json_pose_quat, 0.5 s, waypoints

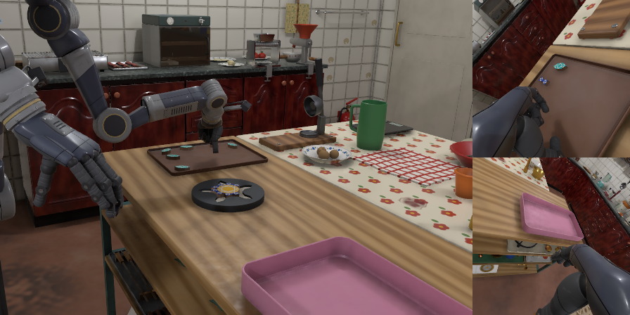R 352 -345 211, 0 0 -100, 100 0 0, 96, tips 15 -12 123, 21 106 124, 4 106 125, -13 107 122, -28 104 102. L 456 485 38, 0 0 -100, 18 -98 0, 27, tips 16 -17 107, 16 -76 107, 6 -44 74, -10 -40 66, -21 -39 60. Base. Camera 635 -970 497, -7 95 -31, 100 8 2
{"right": {"position": [0.352, -0.345, 0.211], "rotation": [0.001, -0.707, -0.707, 0.000], "gripper": 0.096, "thumb": [0.015, -0.012, 0.123], "index": [0.021, 0.106, 0.124], "middle": [0.004, 0.106, 0.125], "ring": [-0.013, 0.107, 0.122], "little": [-0.028, 0.104, 0.102]}, "left": {"position": [0.456, 0.485, 0.038], "rotation": [0.000, -0.996, -0.088, 0.001], "gripper": 0.027, "thumb": [0.016, -0.017, 0.107], "index": [0.016, -0.076, 0.107], "middle": [0.006, -0.044, 0.074], "ring": [-0.010, -0.040, 0.066], "little": [-0.021, -0.039, 0.060]}, "base": [0.000, 0.000, 0.000]}

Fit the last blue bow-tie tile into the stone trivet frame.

{"left": {"position": [0.439, 0.613, 0.032], "rotation": [0.001, -0.971, -0.240, 0.000], "index": [0.016, -0.075, 0.107], "middle": [0.006, -0.044, 0.073]}}
